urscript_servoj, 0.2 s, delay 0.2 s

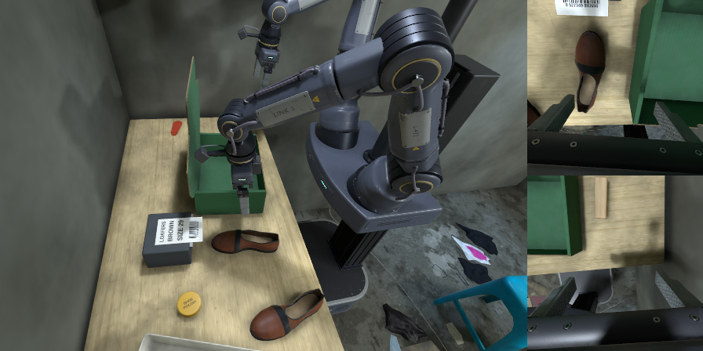R joints -3 -6 -9 120 -23 60 4, 332 -301 1082, 10 0 -99, 0 -100 0, 110. L joints -17 37 -4 96 -19 60 20, 455 121 985, -11 2 -99, -12 -99 0, 110. Torso joints 568. Base. Camera 562 570 1515, -23 -67 -71, -97 22 11
servoj([-0.0554, -0.1041, -0.1596, 2.0937, -0.4080, 1.0432, 0.0665]) # right
rq_move(0) # right
servoj([-0.2961, 0.6545, -0.0614, 1.6725, -0.3318, 1.0444, 0.3482]) # left
rq_move(0) # left
set_torso([0.568])
set_base([0.000, 0.000, 0.0000])

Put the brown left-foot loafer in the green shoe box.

servoj([-0.0552, -0.0988, -0.1602, 2.0901, -0.4090, 1.0451, 0.0668]) # right
servoj([-0.1391, 0.7866, -0.0816, 1.6342, -0.3712, 0.9861, 0.1530]) # left
rq_move(35) # left
